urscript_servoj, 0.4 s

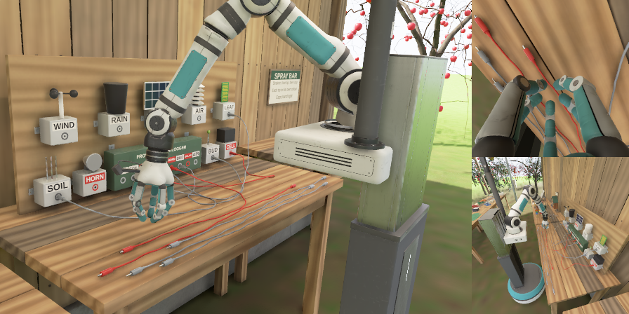R joints -44 45 106 17 24 115, 423 400 73, -1 16 -99, 8 -98 -16, 30, tips 0 -23 147, 22 -7 147, 14 19 147, -14 18 146, -22 -7 147. Torso joints 766. Base. Camera -370 1099 514, 58 -78 -25, -79 -60 6
servoj([-0.7766, 0.7824, 1.8424, 0.2940, 0.4264, 2.0080])
rq_move(206)
set_thumb([0.000, -0.023, 0.147])
set_index([0.022, -0.007, 0.147])
set_middle([0.014, 0.019, 0.147])
set_ring([-0.014, 0.018, 0.146])
set_little([-0.022, -0.007, 0.147])
set_torso([0.766])
set_base([0.000, 0.000, 0.0000])

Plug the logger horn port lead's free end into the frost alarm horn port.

servoj([-0.7914, 0.8161, 1.8102, 0.3055, 0.4254, 1.9998])
rq_move(207)
set_middle([0.014, 0.019, 0.146])
set_ring([-0.014, 0.019, 0.146])
set_little([-0.022, -0.008, 0.147])
set_base([0.000, 0.000, -0.0001])
